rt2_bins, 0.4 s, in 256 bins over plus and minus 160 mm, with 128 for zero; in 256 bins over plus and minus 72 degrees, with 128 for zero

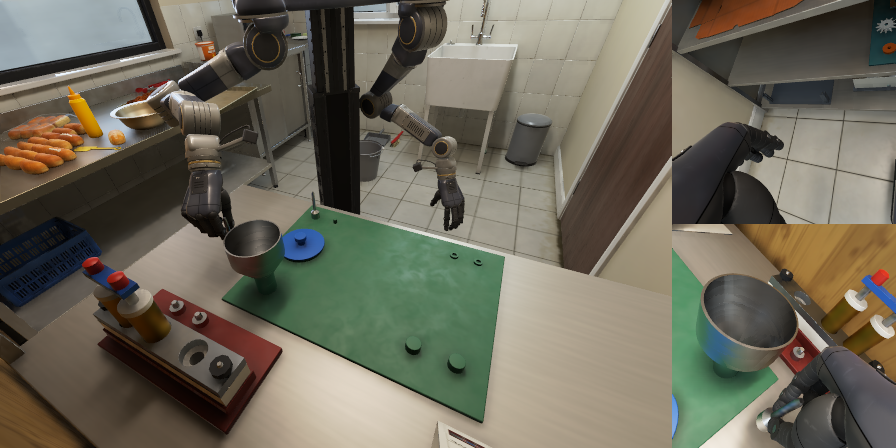R 436 -373 919, 2 12 -99, 95 -32 -2, 0, tips 15 36 124, 17 54 125, 7 45 63, -10 42 56, -22 42 51. L 217 284 653, -21 0 -98, -98 0 21, 96, tips 15 12 123, 21 -106 124, 4 -106 125, -13 -107 122, -28 -104 102. Base. Camera 963 -253 1321, -76 16 -63, 25 97 -6

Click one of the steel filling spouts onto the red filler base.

0 175 102 130 128 129 98 255 128 128 128 128 128 128 128 128 128 128 128 128 128 128 128 128 128 128 128 128 128 0 128 128 128 128 128 128 128 128 128 128 128 128 128 128 128 128 128 128
